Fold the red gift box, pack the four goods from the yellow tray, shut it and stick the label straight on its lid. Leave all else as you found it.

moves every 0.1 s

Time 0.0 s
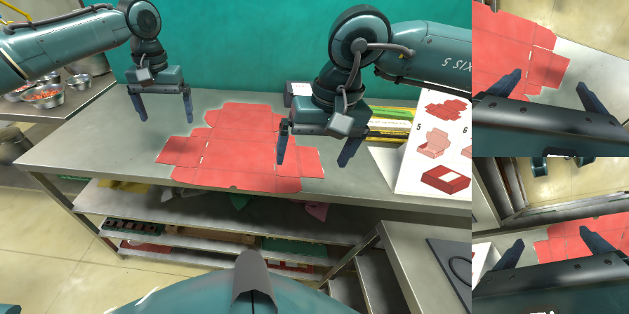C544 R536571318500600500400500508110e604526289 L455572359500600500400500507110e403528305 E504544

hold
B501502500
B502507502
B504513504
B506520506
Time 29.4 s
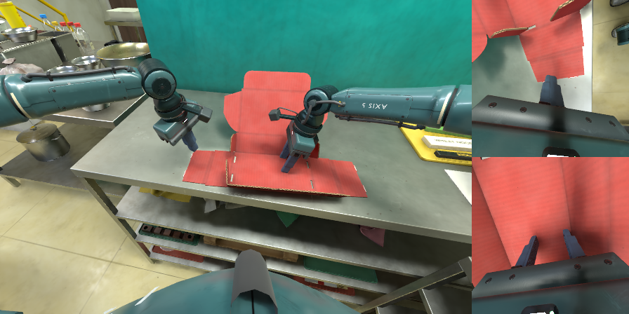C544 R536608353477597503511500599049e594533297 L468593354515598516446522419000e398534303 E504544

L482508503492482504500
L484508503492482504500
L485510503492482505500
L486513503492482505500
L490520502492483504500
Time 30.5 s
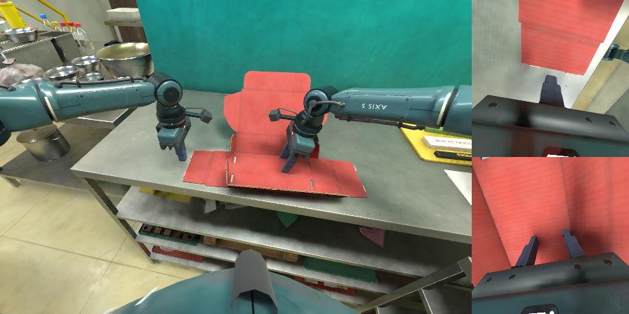C544 R536609353477597503511500599049e594533297 L459605356500600500487500401000e404537307 E504544

L500507500
L500513499
L500516499
L502513500
L507507500500499500500
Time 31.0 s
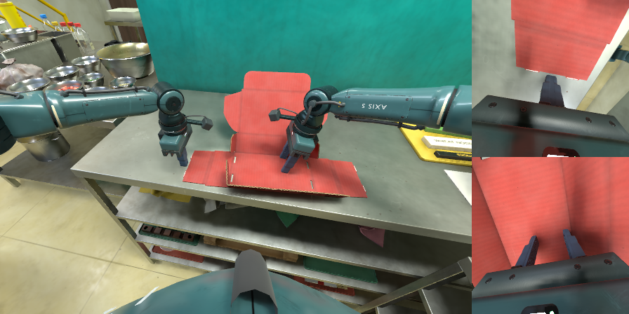C544 R536609353477597503511500599049e594533297 L459610355500600500487500401000e404540307 E504544

L512502499
Re501505500 L512498499e507496504
L509493500e504494502
L510487500e501493500
L511484499500501497500e502493501
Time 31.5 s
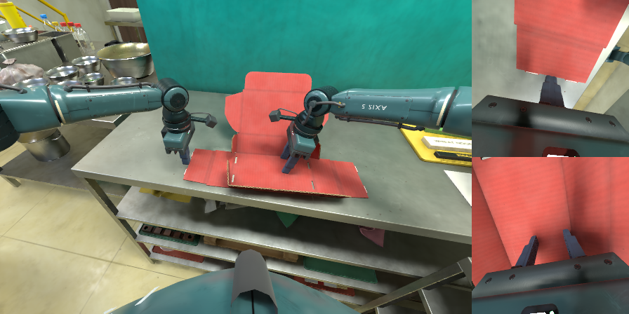C544 R536609353478598502511500599050e594533297 L462606355498600501488500401000e406538308 E504544

Re500502500 L513482499499501493500
L514483499498501489500
L514486499498501485500
L512490499498501483500
L510498499498500483500
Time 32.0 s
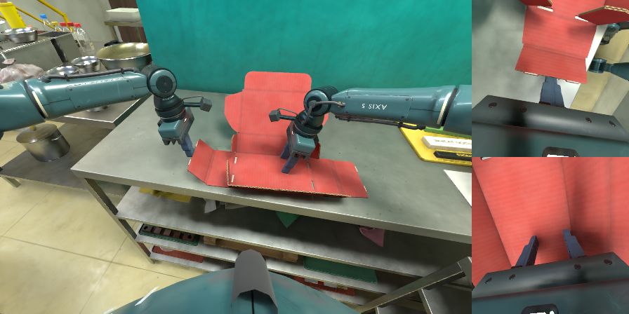C544 R536609353478597502511500599050e594533297 L467599354520598498487500401000e402537306 E504544

L510506500498500483500
L509511500498500483500
L509511500498500484500
L509512500498500484500
L511513500498500485500
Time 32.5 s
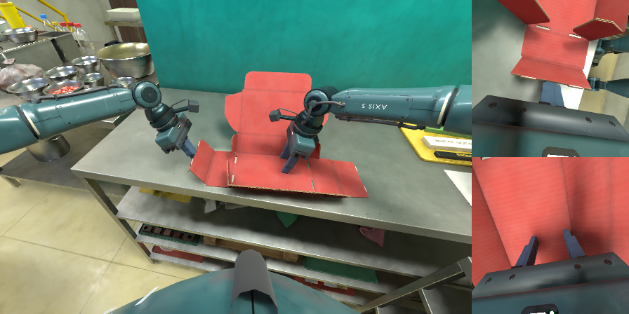C544 R536609353478598502511500599050e594533297 L471603354547588495488500401000e396546302 E504544

L514510499498500487500
L519506498498501491500
R501502501500500500500 L501501501500500500510
L500502501500500500505
L501502501
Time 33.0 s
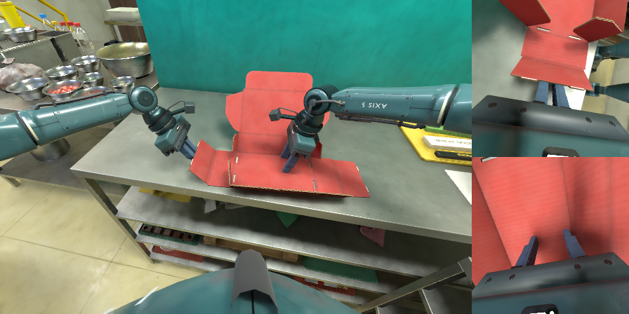C544 R536608353479598502511500599050e594532297 L471604354552585494488500401005e395548300 E504544

hold
hold
R499507499500501501500 L502500500499500494500
R498511498 L502499499498501488500
R498511498500501501500 L502499499498501486500
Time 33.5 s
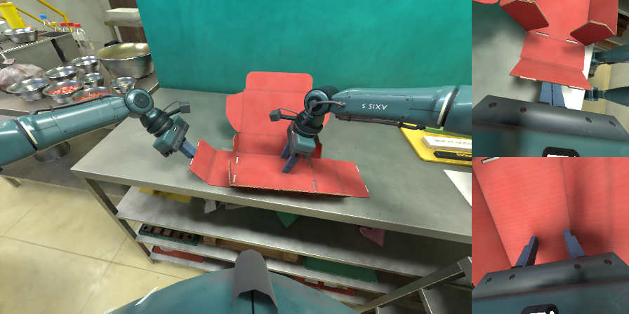C544 R536609353478597503511500599050e594533297 L472604354561579492487500401000e394551299 E504544

L503500500498501487500
L504504500499500492500
L506508499499500497500
L508509499
L511508499500500501500
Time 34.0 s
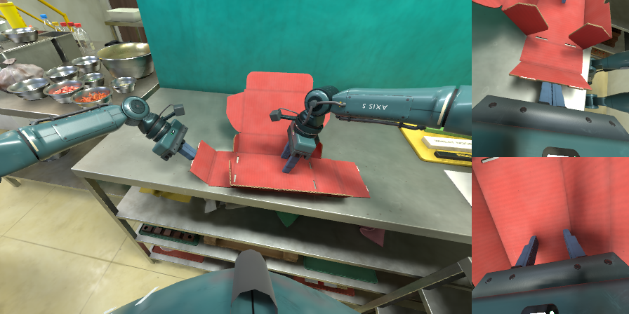C544 R537609353478598503511500599050e594533297 L473605354568572492488500401000e393555298 E504544

L514504498500500504500
L518499498500501507500
L521494497500501509500
L521491497500501508500
L509493500501500505500
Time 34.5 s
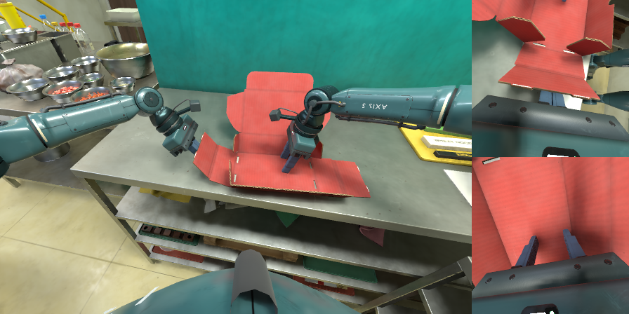C544 R536609353478597502511500599050e594533297 L479602353558581492487500401000e397551301 E504544

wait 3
L500500501
hold
hold
R497511499 L508493500500500501500
L516485499
L521482499500501501500e511487509
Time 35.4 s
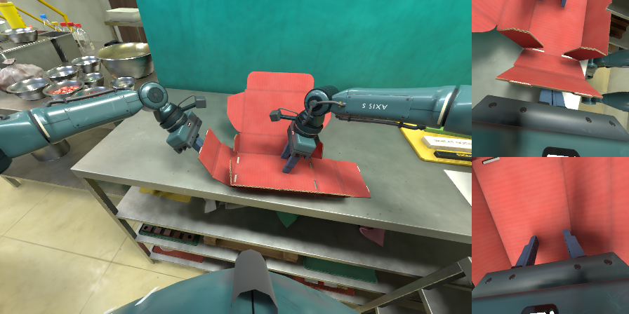C544 R537609353478598502511500599050e594533297 L482598352557582493487500401000e399548303 E504544

L521484499
L522486499
L520490498
L499499501500500502500
L474507504500499505500
